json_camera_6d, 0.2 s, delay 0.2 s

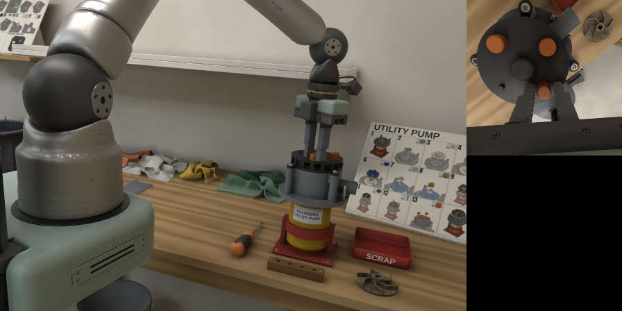R 177 -4 858, -7 97 25, 54 25 -80, 26. Base. Camera 448, 7 -97 -25
{"arm": {"position": [0.177, -0.004, 0.858], "rotation": [0.838, -0.077, 0.541, 0.542, 0.248, -0.803], "gripper": 0.026}, "base": [0.000, 0.000, 0.000]}

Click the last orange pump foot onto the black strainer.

{"arm": {"position": [0.178, -0.012, 0.857], "rotation": [0.837, -0.075, 0.541, 0.542, 0.247, -0.803], "gripper": 0.026}, "base": [0.000, 0.000, 0.000]}
